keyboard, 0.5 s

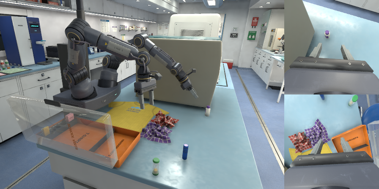R 30 347 806, 11 99 -9, -67 0 -75, 60. L 374 416 1149, 63 77 -11, -17 0 -98, 64. Base. Camera 579, 1 34 94, 100 -2 0

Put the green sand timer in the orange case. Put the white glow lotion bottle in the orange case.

R> a2 r2 w1 L> a2 r2 w1 B 13 0 0.0
